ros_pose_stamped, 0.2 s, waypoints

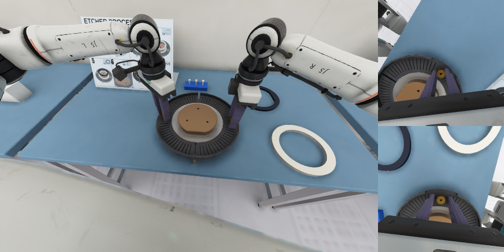R 476 -57 57, 0 0 -100, -99 -11 0, 44. L 434 197 57, 0 0 -100, 56 83 0, 26. Camera 142 19 413, 59 16 -79, 26 -97 0
right_pose: {position: {x: 0.4761, y: -0.0565, z: 0.0570}, orientation: {x: 0.744, y: -0.668, z: 0.002, w: 0.000}}
right_gripper: {position: 0.0440}
left_pose: {position: {x: 0.4341, y: 0.1969, z: 0.0571}, orientation: {x: 0.291, y: 0.957, z: -0.002, w: 0.000}}
left_gripper: {position: 0.0257}

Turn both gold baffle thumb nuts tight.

right_pose: {position: {x: 0.4761, y: -0.0563, z: 0.0571}, orientation: {x: 0.744, y: -0.669, z: 0.002, w: 0.000}}
left_pose: {position: {x: 0.4339, y: 0.1981, z: 0.0571}, orientation: {x: 0.294, y: 0.956, z: -0.002, w: 0.000}}
left_gripper: {position: 0.0437}
